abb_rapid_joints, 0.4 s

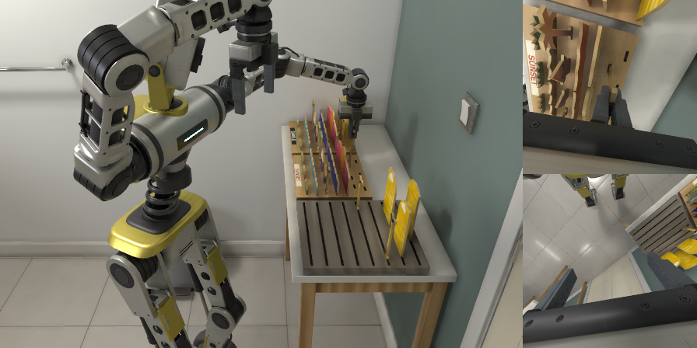R joints 155 11 -102 84 -28 100 -109, 279 1 558, 0 0 -100, 0 100 0, 110. L joints 37 93 -55 64 100 -75 -91, 292 677 161, 0 0 -100, 88 48 0, 6. Torso joints 460. Base. Camera 711 -759 927, -41 74 -54, 88 48 -1
T_ROB_R: MoveAbsJ [154.7,11.4,-102.3,84.0,-27.5,100.1,-108.8], vmax, fine, tool0;
T_ROB_R: g_MoveTo 110.0;
T_ROB_L: MoveAbsJ [37.1,93.2,-55.3,63.8,100.5,-74.8,-91.5], vmax, fine, tool0;
T_ROB_L: g_MoveTo 5.7;
Set_torso [459.6];
Set_base [0.0,0.0,0.0];

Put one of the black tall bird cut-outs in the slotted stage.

T_ROB_L: MoveAbsJ [36.4,92.7,-56.1,63.5,101.0,-73.3,-91.7], vmax, fine, tool0;
T_ROB_L: g_MoveTo 0.0;
